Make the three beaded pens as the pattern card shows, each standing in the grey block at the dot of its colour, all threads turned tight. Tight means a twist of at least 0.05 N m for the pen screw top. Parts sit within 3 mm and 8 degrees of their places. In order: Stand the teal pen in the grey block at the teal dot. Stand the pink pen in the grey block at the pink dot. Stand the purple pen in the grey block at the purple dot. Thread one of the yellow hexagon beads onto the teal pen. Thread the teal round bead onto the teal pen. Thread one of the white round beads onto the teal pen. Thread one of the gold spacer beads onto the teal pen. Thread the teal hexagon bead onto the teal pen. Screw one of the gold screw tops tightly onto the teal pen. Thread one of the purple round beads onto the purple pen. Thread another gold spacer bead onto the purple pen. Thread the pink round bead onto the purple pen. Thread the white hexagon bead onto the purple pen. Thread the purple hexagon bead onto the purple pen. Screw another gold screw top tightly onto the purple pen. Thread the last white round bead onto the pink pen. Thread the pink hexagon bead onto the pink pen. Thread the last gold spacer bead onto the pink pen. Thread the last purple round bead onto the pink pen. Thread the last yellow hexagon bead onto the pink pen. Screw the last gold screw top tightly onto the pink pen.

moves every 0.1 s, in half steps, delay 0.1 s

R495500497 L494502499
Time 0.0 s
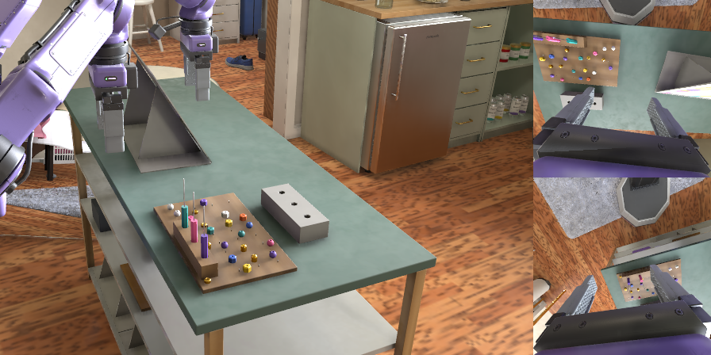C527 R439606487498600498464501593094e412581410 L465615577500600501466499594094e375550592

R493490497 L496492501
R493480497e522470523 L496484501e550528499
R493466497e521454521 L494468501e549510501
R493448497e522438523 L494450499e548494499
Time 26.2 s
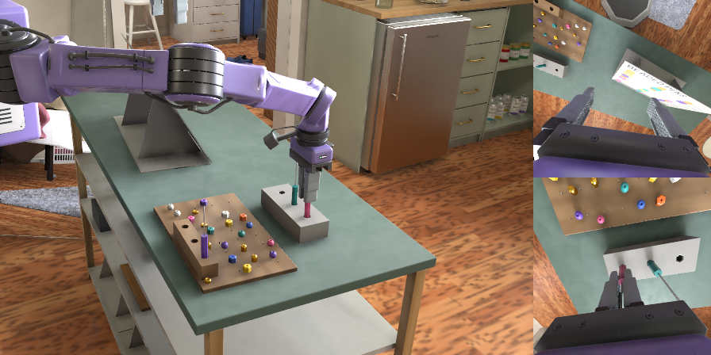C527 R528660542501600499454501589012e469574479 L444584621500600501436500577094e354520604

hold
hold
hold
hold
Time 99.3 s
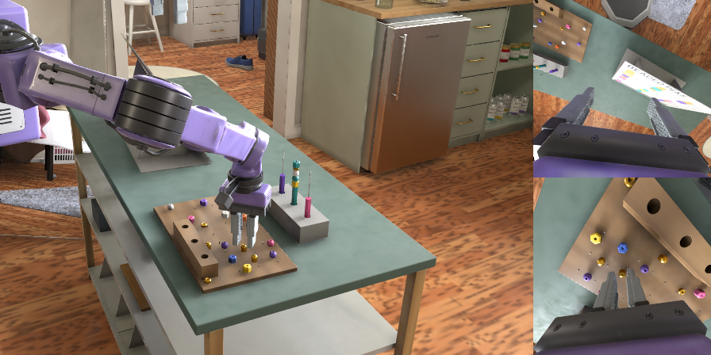C527 R495676520500600500403500525020e459579448 L444584621500600501436500577094e354520604

R497516494
hold
R497504494
hold
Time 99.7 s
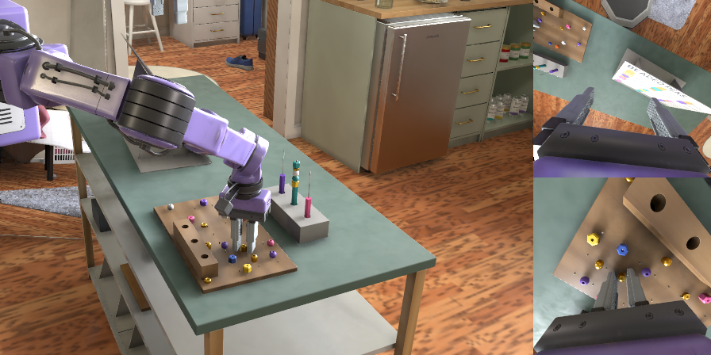C527 R495679520500600500403500525020e459580449 L444584621500600501436500577094e354520604

hold
hold
R495500495500500500488
hold
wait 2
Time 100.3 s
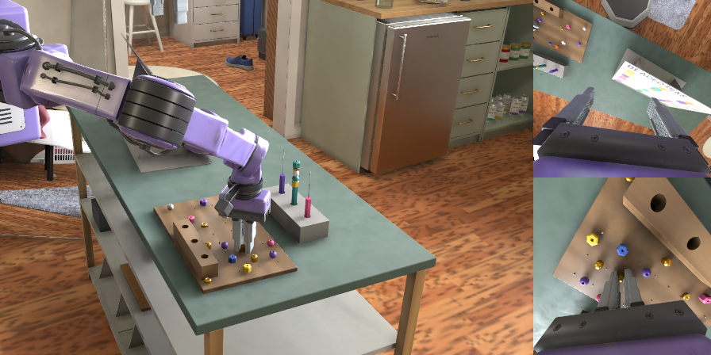C527 R495679520500600500403500525013e459580449 L444584621500600501436500577094e354520604

R497500494498500500496
R497494494
R497486494
R500462500
R505440507
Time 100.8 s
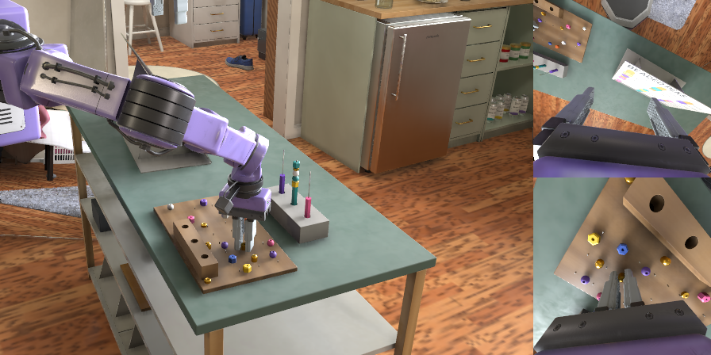C527 R495677520500600500403500525013e459580449 L444584621500600501436500577094e354520604

R520420527500502500500e529486550
R535410549e537482574
R548406566500504502500
R553404575
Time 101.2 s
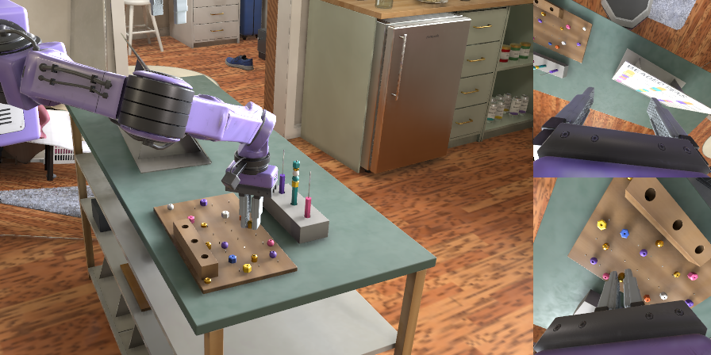C527 R499665525500600500403500526013e459578449 L444584620500600501436500577094e354520604

R556404579498504500500
R556404579498504500500
R556406579
R554412581500504498500e533482645
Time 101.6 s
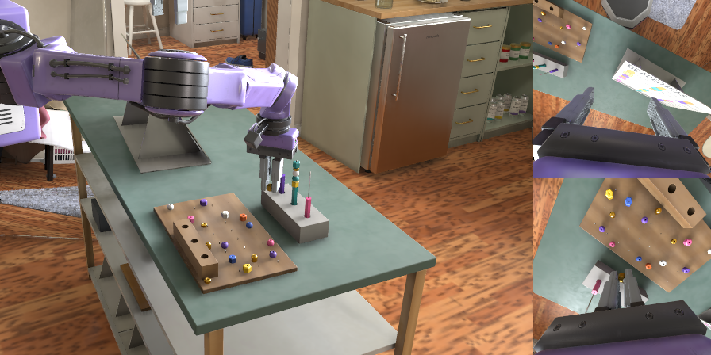C527 R509650538499600500404500528013e464572460 L444584621500600501436500577094e354520604

R548434584500502498500e526492652
R540460581500500500500
R527484565500498500500
R517494546500496500500
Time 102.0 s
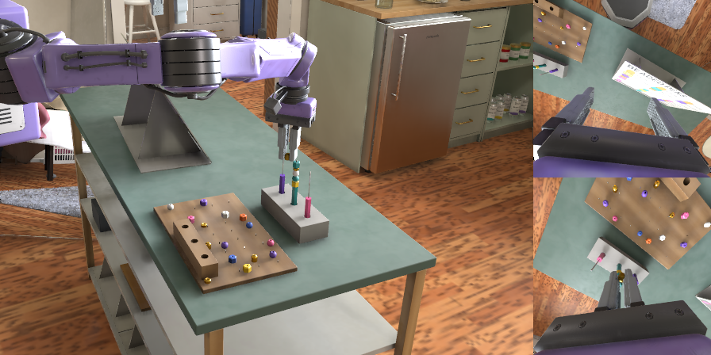C527 R517639552499600499404499529013e468568475 L444584621500600501436500577094e354520604

R501502524
hold
hold
hold
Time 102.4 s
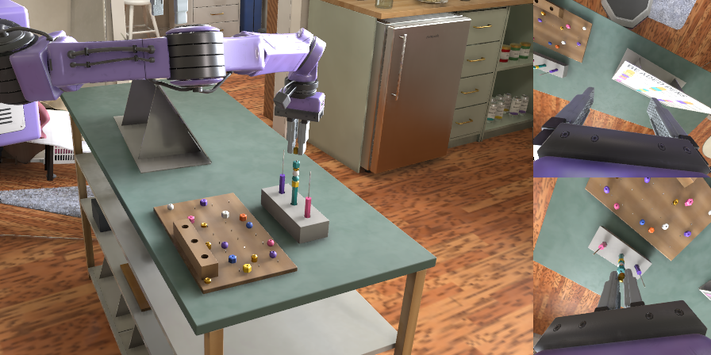C527 R521639556500600500404500529013e469568483 L444584621500600501436500577094e354520604

hold
R476504503
hold
R474510504
R474518504
R474526504
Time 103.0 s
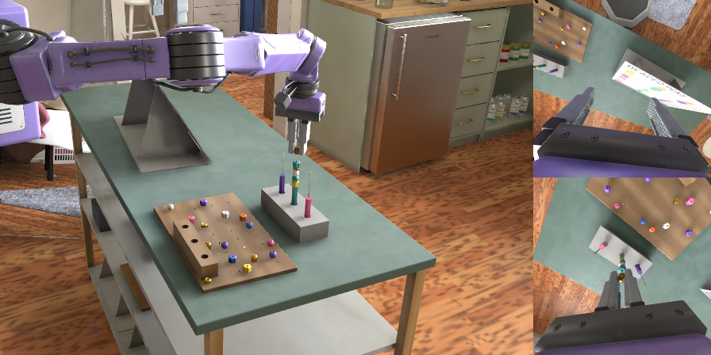C527 R521639556500600500405500530013e469568483 L444584621500600501436500577094e354520604

R474528504
R476524501
R476520501
R476514501
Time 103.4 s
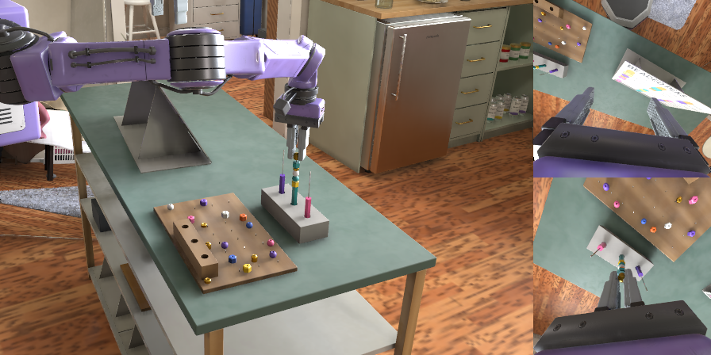C527 R521642556500600500404500530013e469569484 L444584621500600501436500577094e354520604

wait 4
R474506504
R472506504
hold
hold
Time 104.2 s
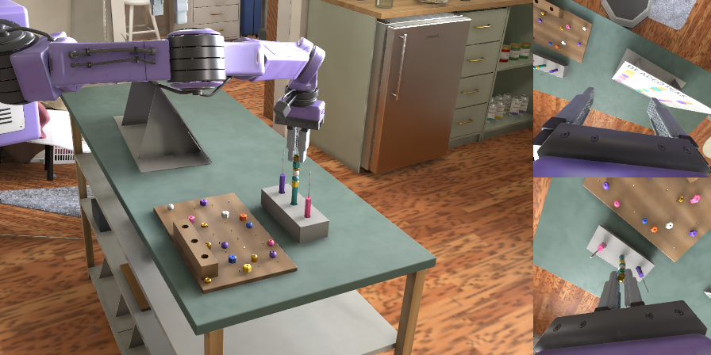C527 R521643556500600500405500530013e469569484 L444584621500600501436500577094e354520604

R474506504
hold
hold
R474508504498542502500
R474508502498590502500e499512565
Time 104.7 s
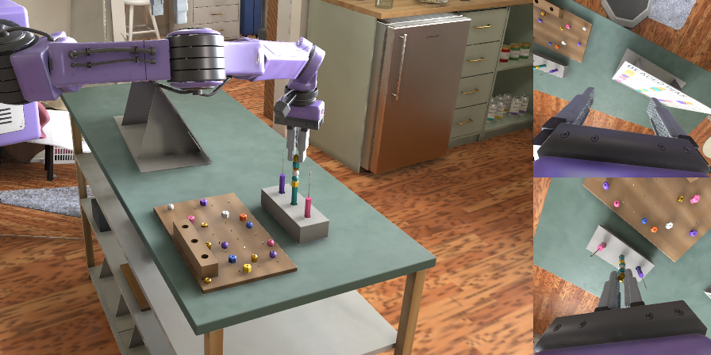C527 R521643556500600500406500534013e469569484 L444584621500600501436500577094e354520604

R476508501498630502500e498506567
R476508499498646500500e500506569
R475508497496650501500e498504569
R475508497496652501500e498504569
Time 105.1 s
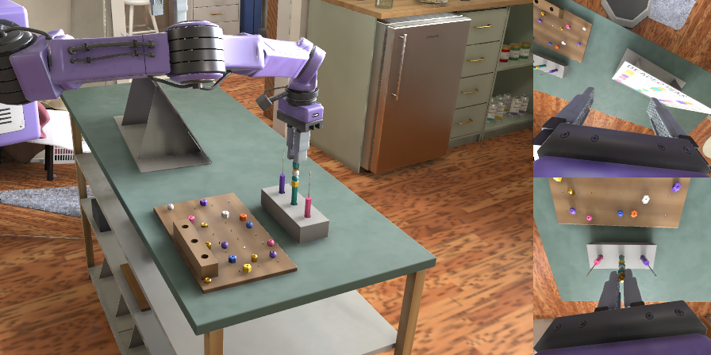C527 R521643556500600500447500585013e469567485 L444584621500600501436500577094e354520604

R475508495496652503500e496502567
R475508495496652501500e496502569
R475508495496652501500e496504569
R475508495496652501500
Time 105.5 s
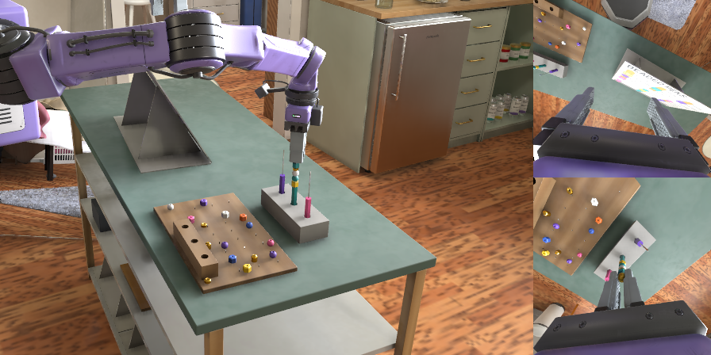C527 R521643556500600500531501595013e468563486 L444584621500600501436500577094e354520604

R475510495496652501500
R475510494496652501500
R475510494496652501500e494504574
R473512494496650503500e487492589
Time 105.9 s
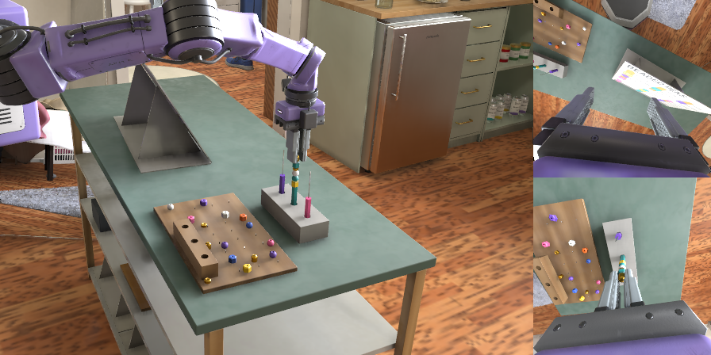C527 R521643556500600500592500538013e467558489 L444584621500600501436500577094e354520604

R471516492494632503500e471476621
R472518490495614505500e452468656
R474516488494598503500e439482682
R480512489494578503500e440512670
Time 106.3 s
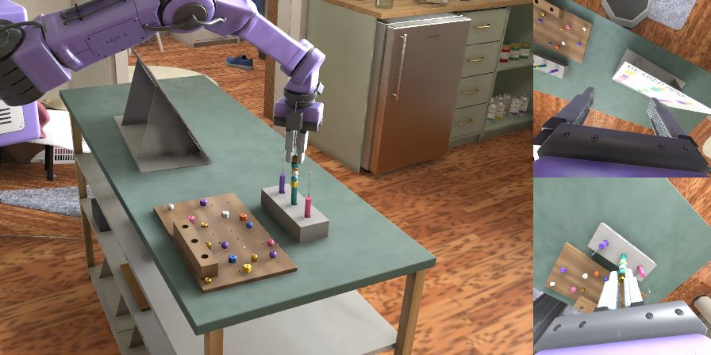C527 R520644555498600500594501466013e462548498 L444584620500600501436499577094e354520604

R480510491496550501500e463536624
Re489552576
R480510489
hold
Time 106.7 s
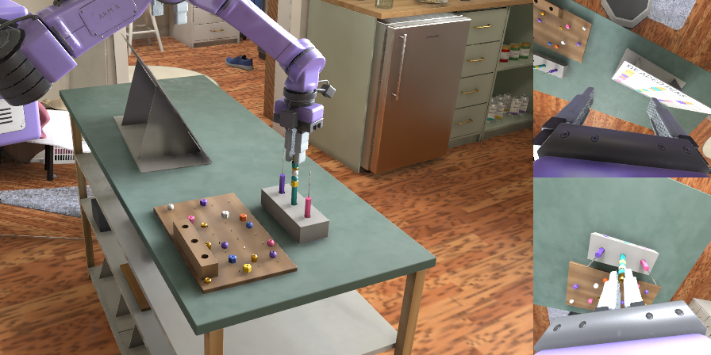C527 R521644556500600499581500441013e452542517 L444585621500600500436500577094e354520604

hold
hold
hold
hold
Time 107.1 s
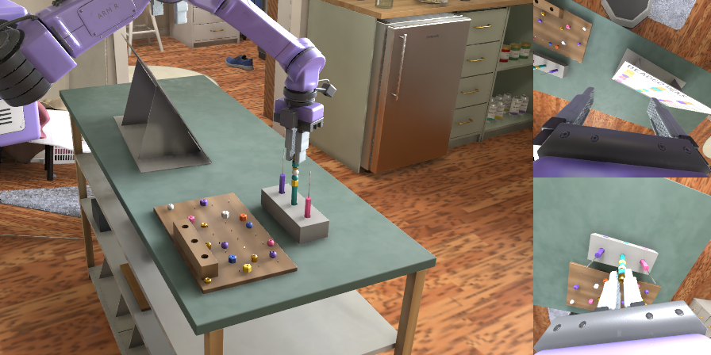C527 R521643556500600500580500441013e451542518 L444584621500600501436500577094e354520604

R480514485499450506510e523560519
R478514485499400506500
R478514487499360506500
R478516487499346506500
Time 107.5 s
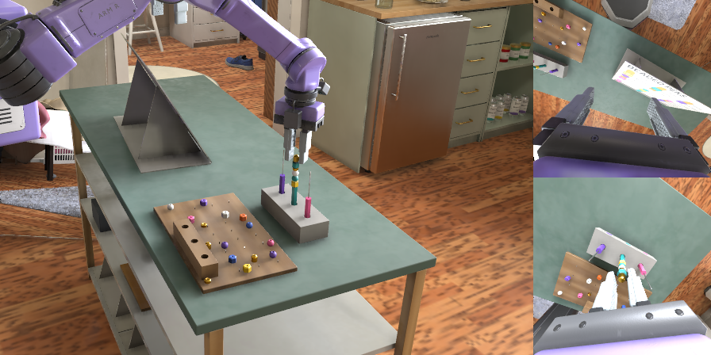C527 R521643556500600500595500467023e451542518 L444584621500600501436500577094e354520604

R478514487501340506500
R478514487501338506500
R476514487499338506500
R474514488499338506500
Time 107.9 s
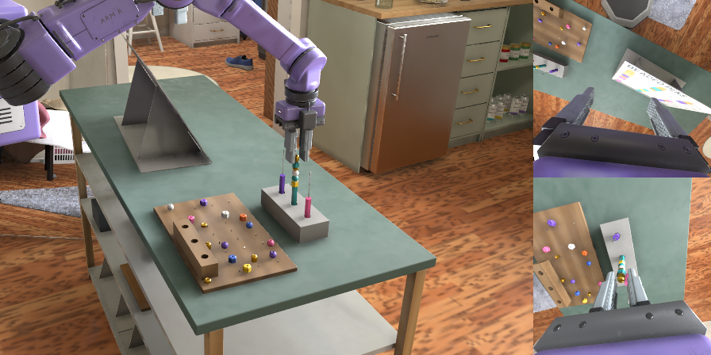C527 R521644556500600500585500552023e454543513 L444584621500600501436500577094e354520604

R474514490499338506500
R474514490499338506500
R474514490499338506500e536572495
R472514490499336506500e536574495
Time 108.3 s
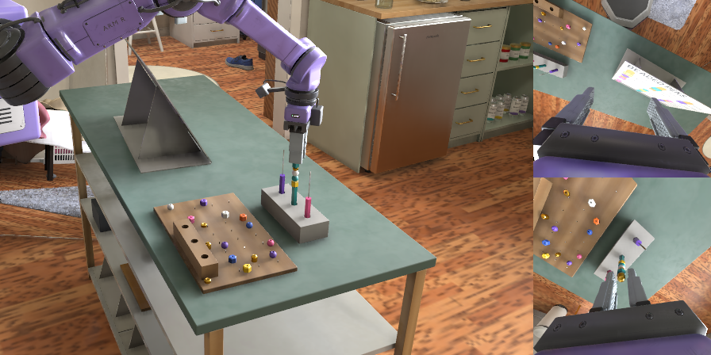C527 R522643556500600500502500600023e459545506 L444584621500600501436500577094e354520604

R472512490499336506500e534574497
R475512492499336504500e531574502
R475510492499336504500
R475510492499336504500
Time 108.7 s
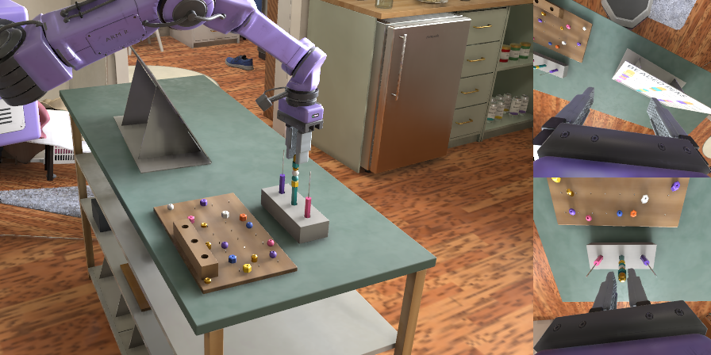C527 R522644556500600500431500572023e461548500 L444584621500600501436500577094e354520604

R473510492499336504500
R475510492499336504500
R475508494499336504500
R475508494499336504500e520570523
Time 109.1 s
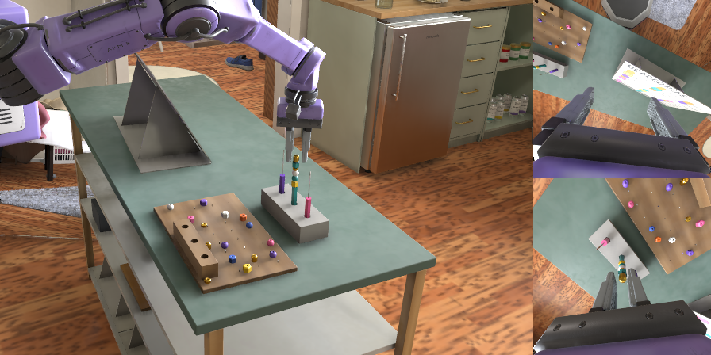C527 R521644556499600500400499492023e464551495 L444584621500600501436500577094e354520604

R475508495499336504500e518572524
R477508493499336504500
R477508495501334504500
R477508495501334504500
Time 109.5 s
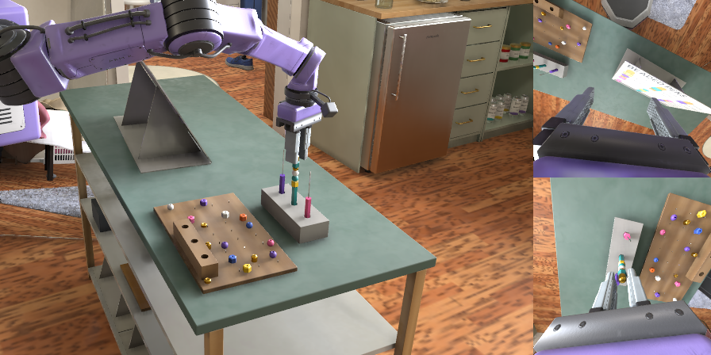C527 R521644556499600499444499417023e466557490 L444584621500600501436500577094e354520604

R475508497500334502500
R475506497500334502500
R476506499500334502500e508556541
R476504499500342502500e510562541
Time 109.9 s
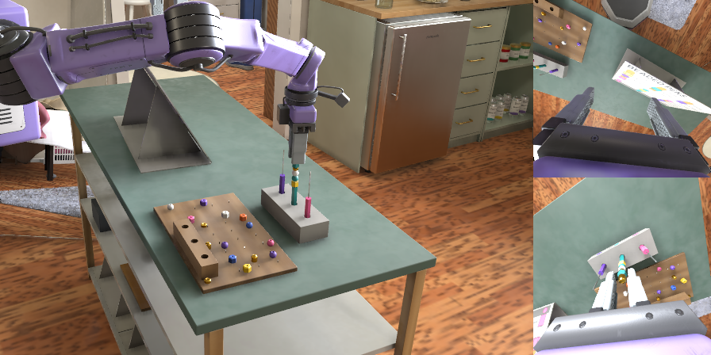C527 R521643556500600500540500408023e468562487 L444584621500600501436500577094e354520604

R476506499498382502500
R476506499498430502500
hold
hold
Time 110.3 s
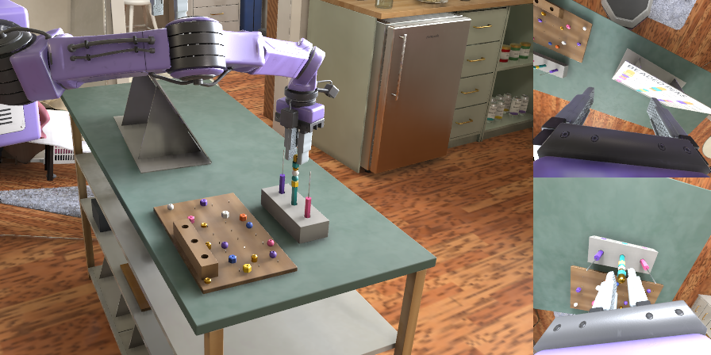C527 R521644556500600500578500437023e468566485 L444584620500600501436500577094e354520604

hold
hold
R476506499498544502478
R475506497498594502500
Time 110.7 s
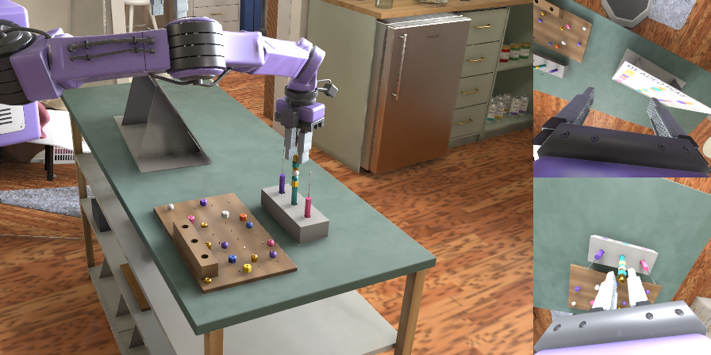C527 R521643556500600500578500438022e468566485 L444584621500600501436500577094e354520604

R475506497496634501500
R475506497496650501500e496502571
R475506497496656501500e496504571
R475508497496658501500e496508571
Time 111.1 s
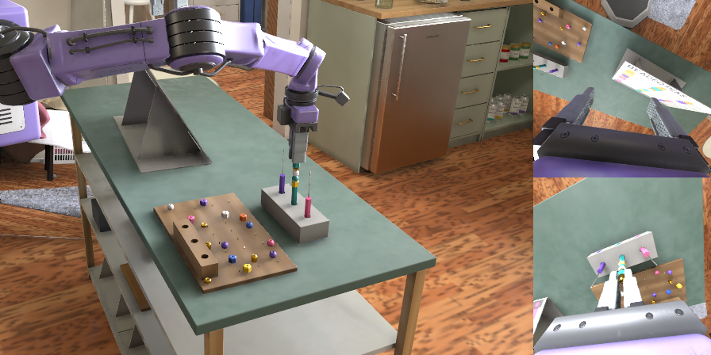C527 R521644556500600500517500401012e468562487 L444584621500600501436500577094e354520604

R475508495496656501500e496508573
R475508495496656503500e494508574
R475508495496656503500e493506576
R475508494494658503500e493510578
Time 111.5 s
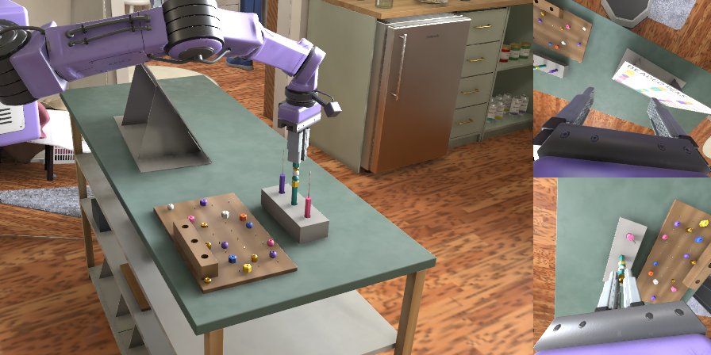C527 R522644556500600500434500425012e467558489 L444584620500600501436500577094e354520604

R475508494494658503500e493512578
R475510494494658503500e491514576
R473510492494658501500e493516576
R473510492494658501500
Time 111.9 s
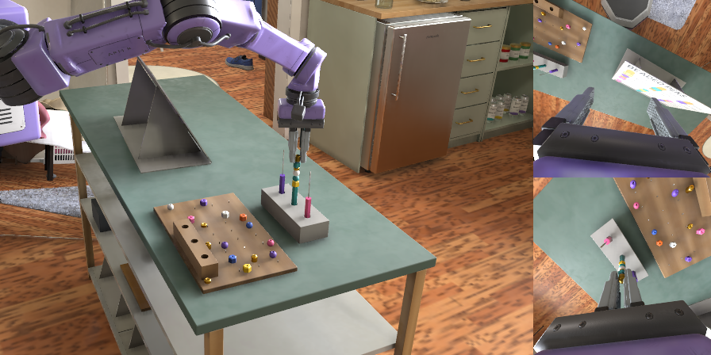C527 R522644556500600500400500505012e465554493 L444584621500600501436499577094e354520604

R473510492494658503500
R473512492496658503500
R473512492496658503500
R472512490494658503500e494532574
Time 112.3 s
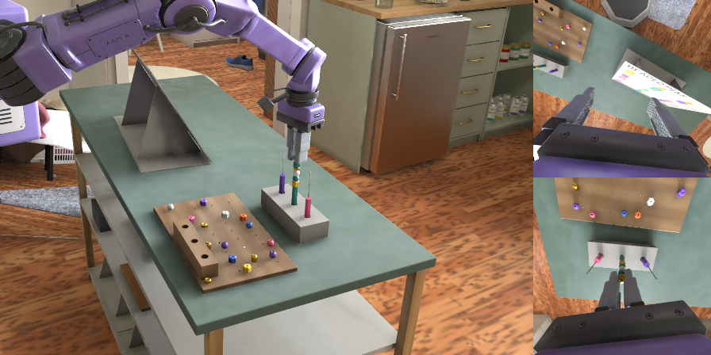C527 R522644556500600500441500581012e462549498 L444584621500600501436499577094e354520604

R474512490494660503500e496538571
R474512490494660503500
R474514488494660503500
R474514488496660503500
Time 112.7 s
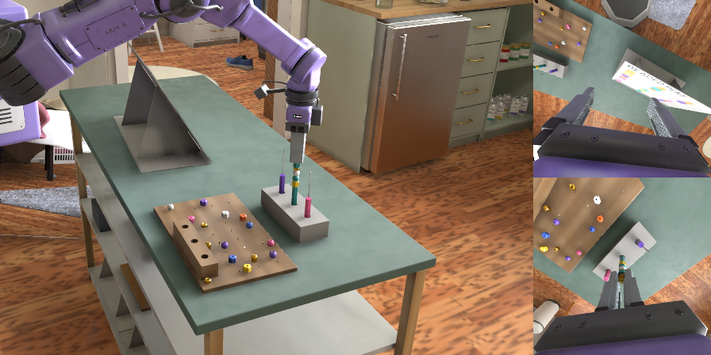C527 R522644556500600500526501597012e459545504 L444584621500600501436499577094e354520604

R474514488496660503500
R474514488494660503500e499550561
R474514488494660503500
R476514485495660505500
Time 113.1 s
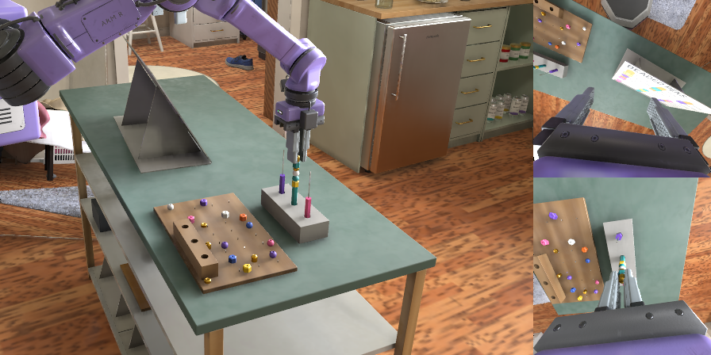C527 R521644556500600500595500530012e455543513 L444584621500600501436500577094e354520604

R476514485494662503500
R476514485495654505500
R474514486497612505500
R474514486497564505500
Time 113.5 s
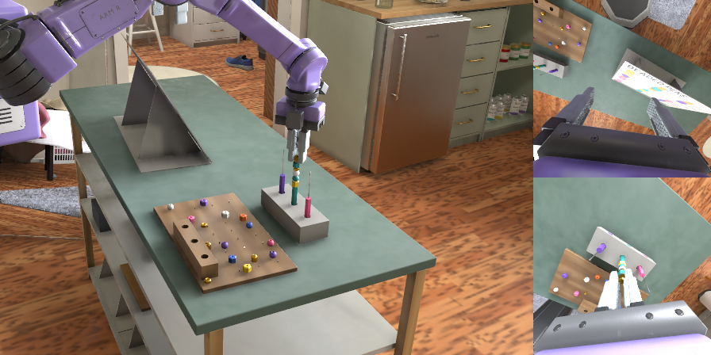C527 R522644556499600500590500456012e452543517 L444584621500600501436499577094e354520604

hold
hold
hold
hold
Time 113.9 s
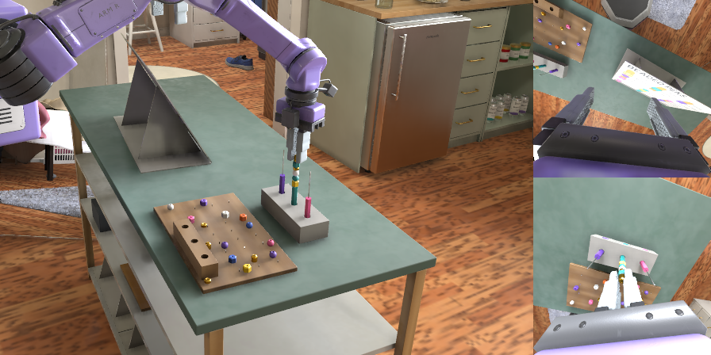C527 R522644556500600500580500440012e451543520 L444584621500600501436500577094e354520604

R475516483499450506510
R474516486499400506500
R476514485499360506500
R476514485499344506500
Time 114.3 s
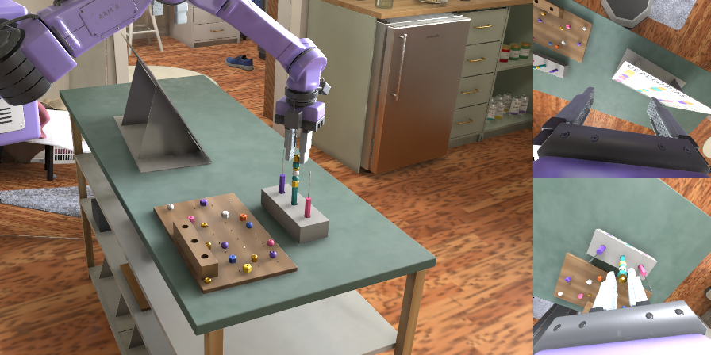C527 R521644556500600500595500467022e452543518 L444584621500600501436500577094e354520604

R476514485499340506500
R474514486499338506500
R474514486499338506500
R472514488499338506500
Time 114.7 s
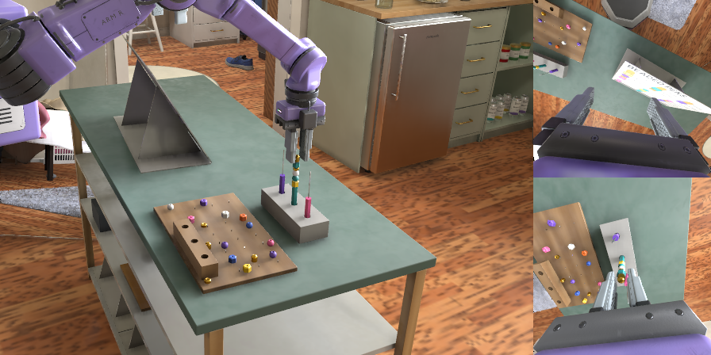C527 R522643556500600500579500561022e456543511 L444584621500600501436500577094e354520604

R472514488499338506500
R472514488499338506500
R474514490499338506500
R474512490499336506500
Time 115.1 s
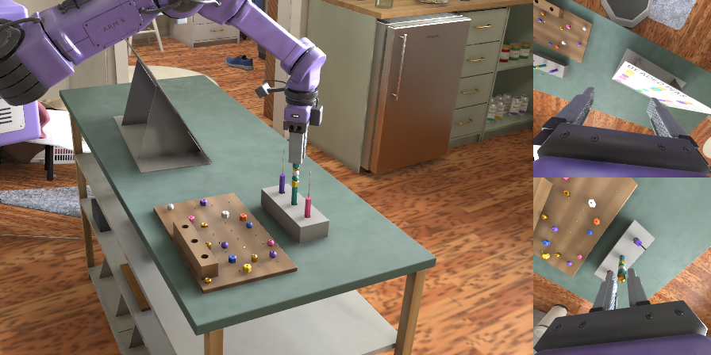C527 R521643556500600500513500599022e458544507 L444584621500600501436500577094e354520604

R474512490499336506500e532574497
R474512490499336504500e532576499
R474512490499336504500
R477510491499336504500
